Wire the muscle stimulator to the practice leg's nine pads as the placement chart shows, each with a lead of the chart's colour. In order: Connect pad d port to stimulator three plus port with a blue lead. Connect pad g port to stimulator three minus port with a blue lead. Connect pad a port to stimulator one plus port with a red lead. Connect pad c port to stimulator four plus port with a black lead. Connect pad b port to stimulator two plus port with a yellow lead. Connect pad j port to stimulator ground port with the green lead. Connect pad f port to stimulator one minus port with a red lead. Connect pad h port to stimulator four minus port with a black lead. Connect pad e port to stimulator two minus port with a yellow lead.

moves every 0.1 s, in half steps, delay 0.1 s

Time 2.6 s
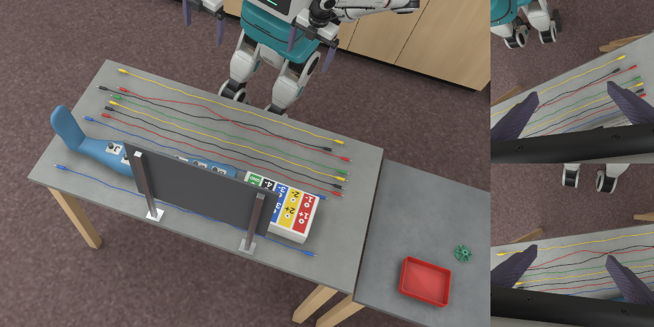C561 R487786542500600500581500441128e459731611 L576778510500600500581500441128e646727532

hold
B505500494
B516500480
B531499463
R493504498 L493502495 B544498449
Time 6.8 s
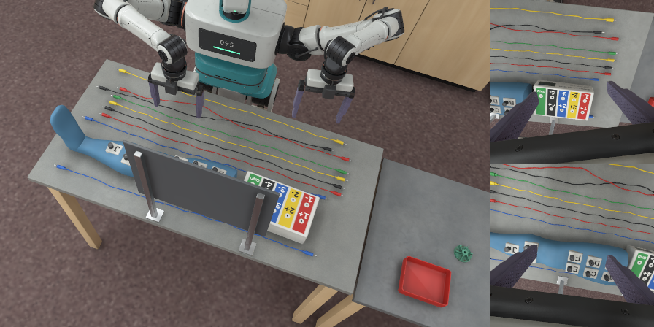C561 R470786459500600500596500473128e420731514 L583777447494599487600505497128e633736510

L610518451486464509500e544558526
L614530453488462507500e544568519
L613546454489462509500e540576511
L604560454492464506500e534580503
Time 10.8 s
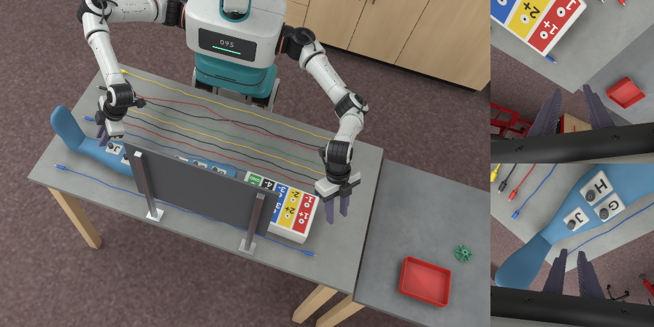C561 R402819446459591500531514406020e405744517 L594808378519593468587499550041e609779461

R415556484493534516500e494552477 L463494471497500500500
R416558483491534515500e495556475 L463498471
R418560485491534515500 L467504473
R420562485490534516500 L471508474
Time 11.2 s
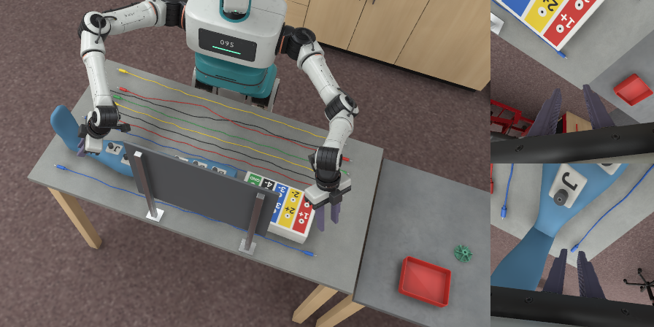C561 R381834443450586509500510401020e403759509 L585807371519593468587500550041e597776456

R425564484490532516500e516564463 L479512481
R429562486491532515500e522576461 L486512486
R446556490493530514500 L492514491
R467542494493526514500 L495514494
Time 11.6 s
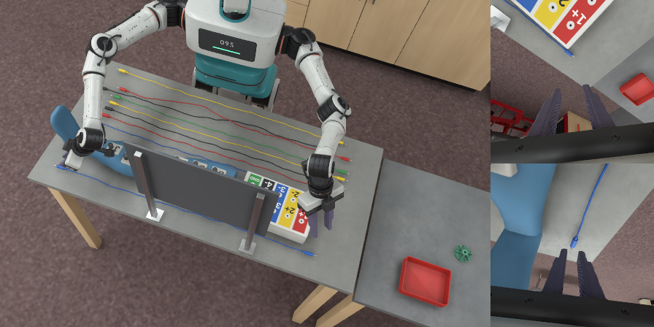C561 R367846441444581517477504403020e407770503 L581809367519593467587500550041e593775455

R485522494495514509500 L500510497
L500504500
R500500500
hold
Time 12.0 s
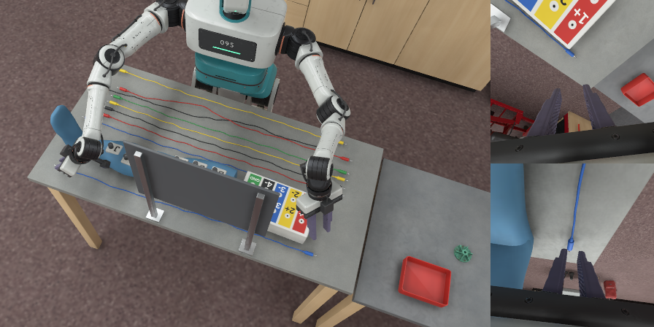C561 R364850440442579520468500405020e412778499 L581811367519593467587500550041e592776455

hold
L503536495501500502500
L508574491
L508598491503500500500
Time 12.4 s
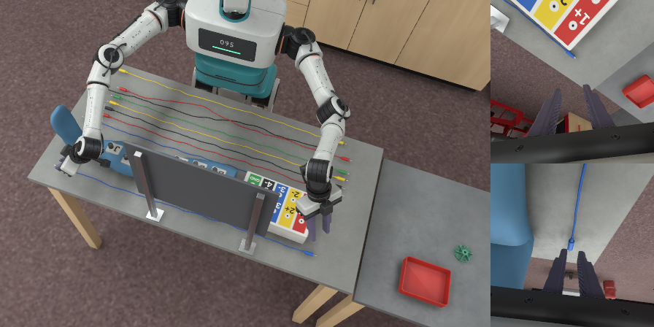C561 R364850440442579520468500405020e411777499 L581816366518593468587500550041e592778455

L505602493504502502500
L503604495
L505604496501502502500
L503602497501502502500
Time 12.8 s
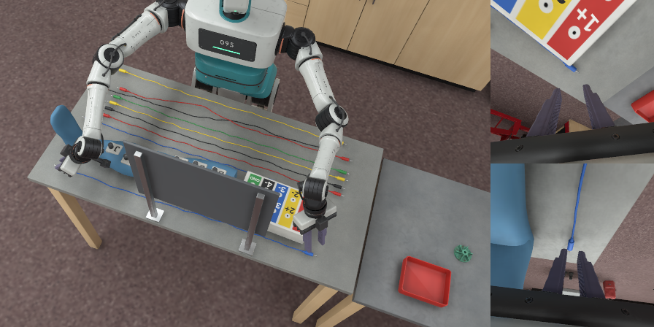C561 R364850440442579520468500405020e411777499 L583842365517594470587500549041e594790456

L502592499503500503500
L499570498
L499548498501502502500
L499524498
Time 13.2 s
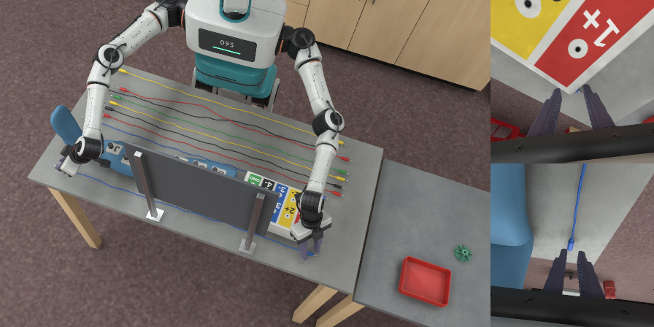C561 R364850440442579520468500405020e411777499 L583857364516594471587500549041e593795456

L500508500
hold
L501500502500500500460
hold
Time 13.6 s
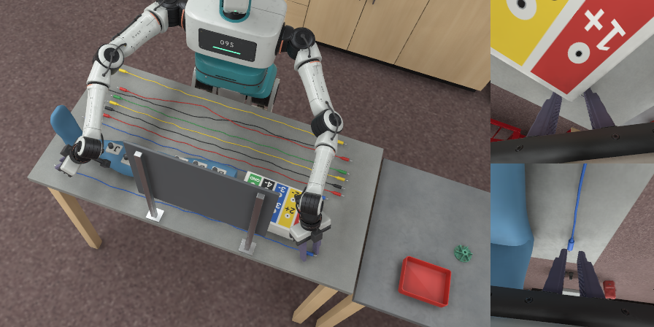C561 R364850440442579520468500405020e411777499 L583859364516595471588500548041e592796456

L500500500
hold
hold
hold
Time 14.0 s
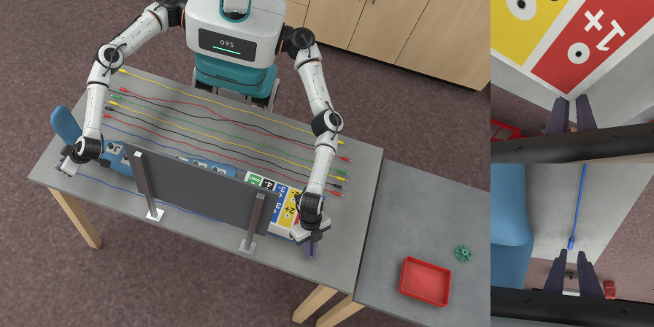C561 R364850440442579520468500405020e411777499 L583859364516595471588500548011e592796456

L500498500500498500500
L506488498495488497500
L512476495490478490500
L522472495488474489500
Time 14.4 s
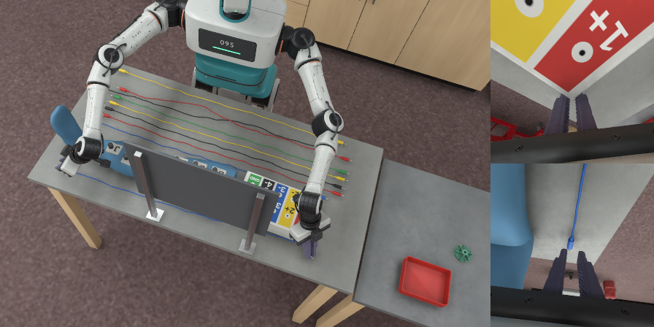C561 R364850440442579520468500405020e411777499 L584856364521593469583499556011e593796456

L529478492488472489500
L531494490488472489500
L525508493488474489500
L519518495486474489500
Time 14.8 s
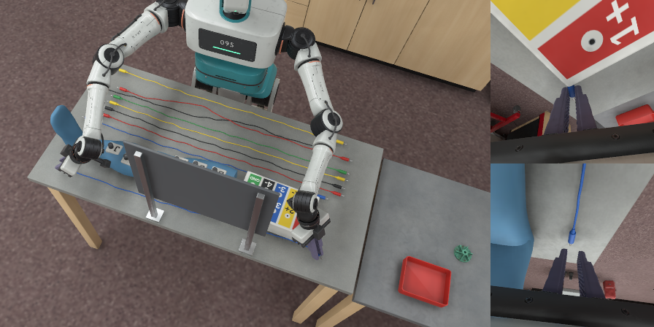C561 R364850440442579520468500405020e411777499 L589854362533588468571499570011e591795456

L512520495487476490511
L506514498492484494500
hold
hold
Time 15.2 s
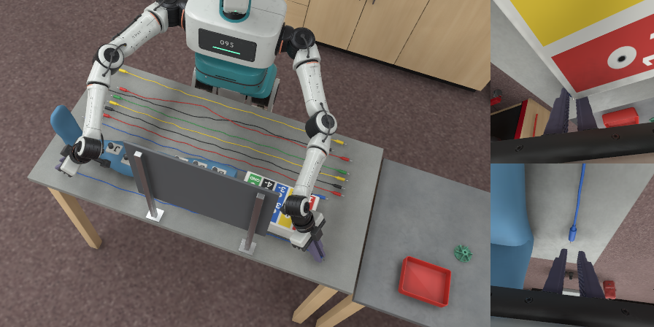C561 R364850440442579520468500405020e411777499 L592857362543584467560501580022e587797455

R504500499 L500494500500500500507
R520500496 L497464503e504494499
R538498492500502500500 L492432506
R544498490 L491422508
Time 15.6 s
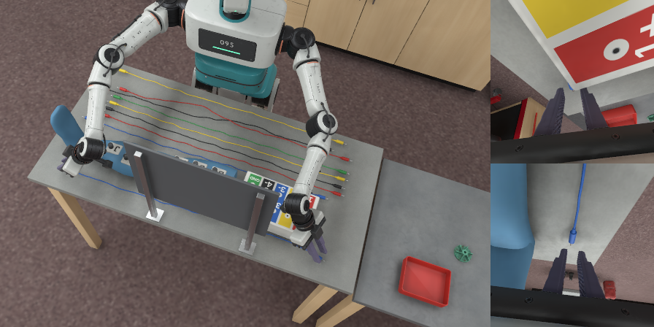C561 R367850440442579520468500405020e412777499 L591852362543584467560501580029e588797455

R539500491 L491432508
R520500496 L494462505
L498488501
R500500500 L500500500
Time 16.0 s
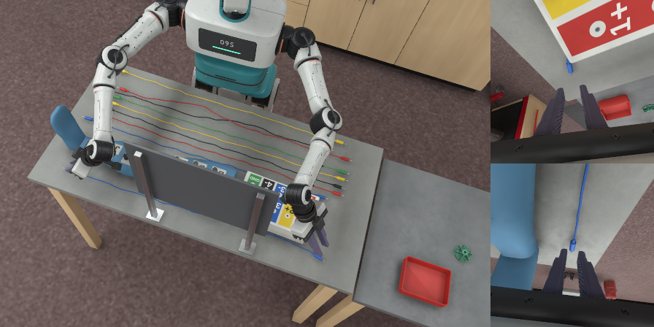C561 R374850438442579520467500405020e415777497 L590840363543584467560501580029e590792455

hold
R498504501 L500504500
R484522505 L502520499500502500500
R472538510 L502540496502504499500
R478528508 L503554495502506499500
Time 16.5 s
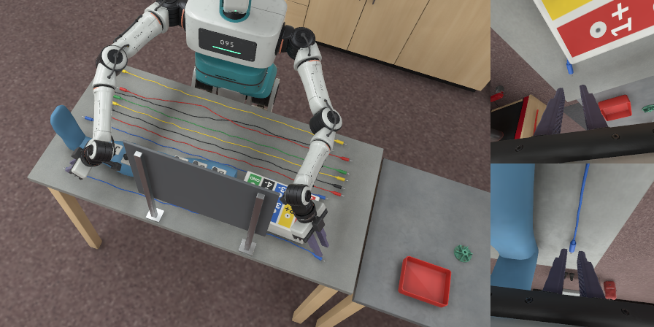C561 R372852439442579520467500405020e414778497 L590842363543584466561501579029e590792455

L502556496500508500500
R501500502 L504548499501506502500
R503502500 L502536499500504500500
R500512500 L497530500500504500500
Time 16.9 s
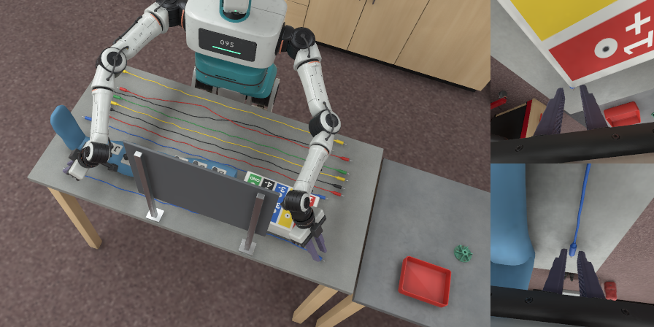C561 R370855440442579520467500405020e413780498 L591854363542584465564500576029e590797456

R500520500 L500526500
R500516500 L500516500
hold
hold
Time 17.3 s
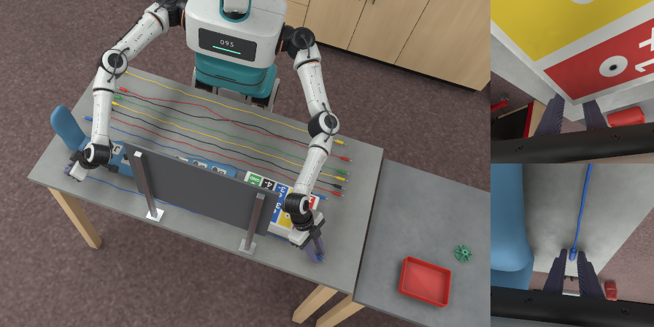C561 R370858440442579520467500405020e414781497 L590858362541584465565500576029e590799456

R500506500499500498480 L500504500500500500471
hold
hold
hold
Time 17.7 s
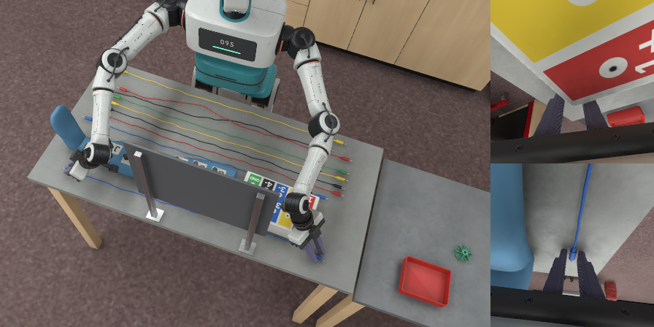C561 R370858440442579520467500406011e414781497 L590858363541584464566500576023e590799456

R499506496500498500500
hold
R502500496499500498500 L498502501503498503500
R520478489494500487500 L497482505506496513500
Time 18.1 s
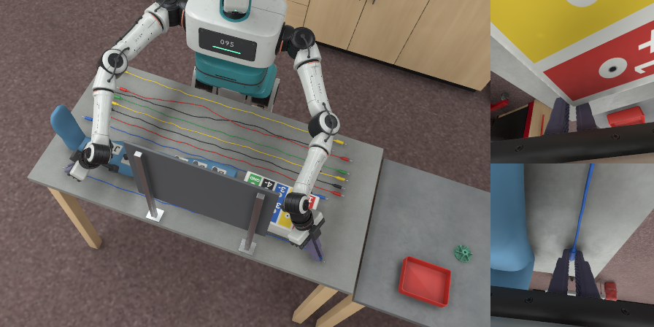C561 R370858440442579520467500405011e414781497 L590858363541584465565500576011e590799456

R540452480490500475500 L495458512510492525500
R561434476489502470500 L495438519513490531500
R578434472487502469500 L495432525515490531500
R587440470486502467500 L492436528517490533500
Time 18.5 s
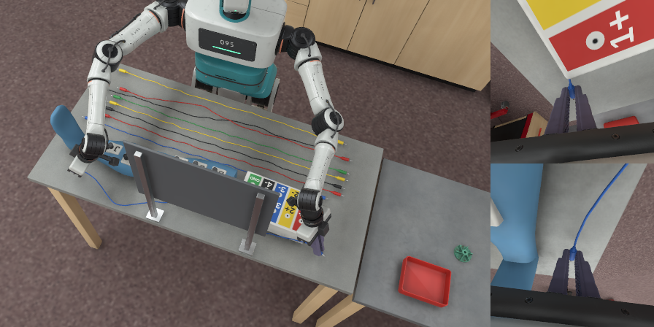C561 R380847435457589514467499406011e411774499 L589848366526593473560506580011e592794456

R589446473488502466500 L487438531514490533500
R592450477488502466500 L479442535514490533500
R596454478488502466500 L475446536515490531500
R596458481488502466500 L471452537515490531500
